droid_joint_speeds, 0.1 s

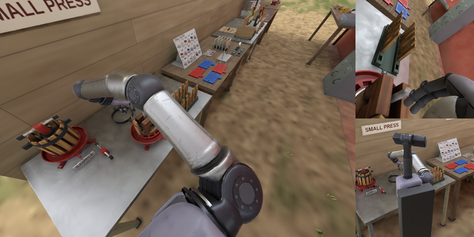R joints 117 -2 32 54 -56 -96 137, 572 -114 264, -1 -1 -100, -25 -97 2, 18, tips 13 24 104, 20 55 105, 5 55 105, -8 34 54. Torso joints 846. Base. Head -40 52. Camera 109 -49 712, 47 -39 -79, -64 -77 0

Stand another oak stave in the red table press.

[0.01, 0.00, 0.00, 0.01, 0.00, 0.00, 0.00, 0.77, 0.000, 0.000, 0.000, 0.000, 0.000, 0.000, 0.000, 0.000, 0.000, 0.000, 0.000, 0.000, 0.000, 0.000, 0.000, 0.00, 0.00, 0.00]
